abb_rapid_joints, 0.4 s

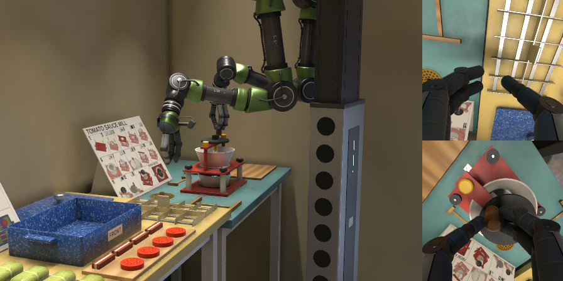R joints -47 -4 115 -35 -99 -113, 363 5 241, -6 4 -100, -87 49 7, 16, tips 0 -18 145, 12 16 147, -12 15 146. L joints 37 -17 118 -36 -83 -117, 282 454 192, 0 0 -100, -21 98 0, 23, tips 0 20 145, 12 -20 146, -12 -20 146. Torso joints 814. Base. Camera -736 1902 536, 51 -85 -16, -86 -51 0
T_ROB_R: MoveAbsJ [-47.1,-4.2,115.5,-35.4,-99.4,-112.9], vmax, fine, tool0;
T_ROB_R: g_MoveTo 16.4;
T_ROB_R: Set_thumb [0.0,-17.8,144.9];
T_ROB_R: Set_index [11.5,16.1,146.7];
T_ROB_R: Set_middle [-11.5,15.2,146.1];
T_ROB_L: MoveAbsJ [37.3,-16.8,118.0,-35.8,-83.3,-116.7], vmax, fine, tool0;
T_ROB_L: g_MoveTo 22.8;
T_ROB_L: Set_thumb [0.0,20.2,145.2];
T_ROB_L: Set_index [11.5,-19.7,146.5];
T_ROB_L: Set_middle [-11.5,-19.8,146.1];
Set_torso [814.3];
Set_base [0.0,0.0,0.0];

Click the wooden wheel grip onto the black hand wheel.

T_ROB_R: MoveAbsJ [-47.1,-4.6,114.3,-35.3,-98.0,-112.0], vmax, fine, tool0;
T_ROB_R: g_MoveTo 1.3;
T_ROB_R: Set_thumb [0.0,-8.3,141.5];
T_ROB_R: Set_index [11.5,7.0,143.5];
T_ROB_R: Set_middle [-11.5,8.2,144.1];
T_ROB_L: Set_thumb [0.0,20.6,145.6];
T_ROB_L: Set_index [11.5,-20.3,146.4];
T_ROB_L: Set_middle [-11.5,-19.6,146.1];
